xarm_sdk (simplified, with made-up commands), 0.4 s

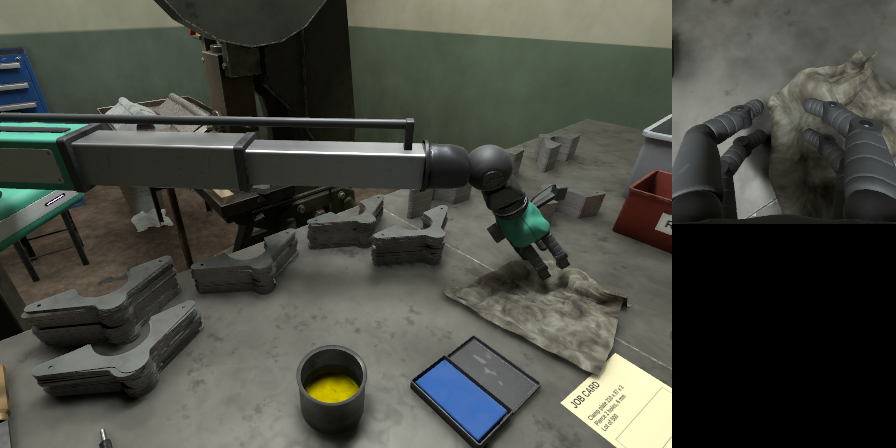R 1205 88 791, 59 16 -79, 26 -97 0, 39, tips 18 -28 147, 18 28 147, -18 28 147, -18 -28 147. Camera 899 -538 1220, -12 85 -52, 99 14 -1
arm.set_servo_cartesian([1205.3, 88.0, 790.9, 179.9, -37.6, 15.0])
arm.set_gripper_position(265)
arm.move_thumb(18.4, -27.7, 146.7)
arm.move_index(18.4, 27.5, 146.6)
arm.move_middle(-18.4, 27.9, 147.0)
arm.move_ring(-18.4, -27.8, 146.6)

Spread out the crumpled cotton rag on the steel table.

arm.set_servo_cartesian([1205.2, 88.1, 788.0, 179.8, -36.8, 15.0])
arm.set_gripper_position(225)
arm.move_thumb(18.4, -22.7, 146.8)
arm.move_index(18.4, 23.5, 146.6)
arm.move_middle(-18.4, 22.9, 147.0)
arm.move_ring(-18.4, -23.8, 146.7)
